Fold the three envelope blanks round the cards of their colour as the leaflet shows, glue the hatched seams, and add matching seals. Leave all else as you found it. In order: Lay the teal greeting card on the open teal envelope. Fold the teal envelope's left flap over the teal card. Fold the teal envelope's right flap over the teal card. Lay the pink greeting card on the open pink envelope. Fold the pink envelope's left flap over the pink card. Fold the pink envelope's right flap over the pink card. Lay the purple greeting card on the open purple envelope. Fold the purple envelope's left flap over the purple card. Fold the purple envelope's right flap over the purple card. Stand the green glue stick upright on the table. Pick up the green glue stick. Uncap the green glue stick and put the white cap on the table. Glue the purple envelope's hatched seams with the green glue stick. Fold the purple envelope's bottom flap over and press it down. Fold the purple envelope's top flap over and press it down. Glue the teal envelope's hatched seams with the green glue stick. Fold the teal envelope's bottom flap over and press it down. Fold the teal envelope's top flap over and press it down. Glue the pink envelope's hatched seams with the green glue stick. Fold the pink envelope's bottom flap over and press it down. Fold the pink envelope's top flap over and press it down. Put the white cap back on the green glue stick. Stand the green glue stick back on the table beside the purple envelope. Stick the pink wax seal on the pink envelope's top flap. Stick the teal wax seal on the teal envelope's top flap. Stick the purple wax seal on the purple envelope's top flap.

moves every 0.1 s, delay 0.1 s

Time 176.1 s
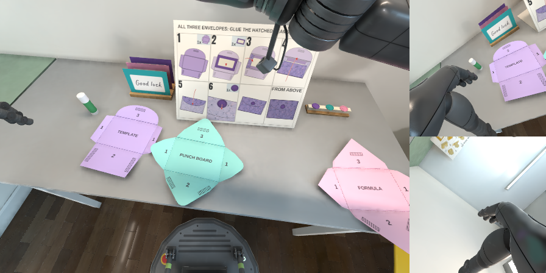C558 R497520345462493592410481461096t515488623i521606624m504606625r487607622l472604602e610537288 L405572289501600500500500400096t515512623i521394624m504394625r487393622l472396602e368580227 E500549

R552539525451527523500
R551543515453527521500
R549544506456527519500
R545544496460527517500e511500488
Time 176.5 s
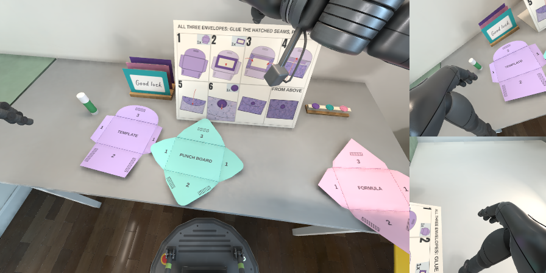C558 R519540355491552585420445525096t515488623i521606624m504606625r487607622l472604602e616540282 L405572289501600500500500400096t515512623i521394624m504394625r487393622l472396602e368580227 E500549

R543544488462527515500
R538539482466526513500
R535536478469525511500
R532533475472523508500
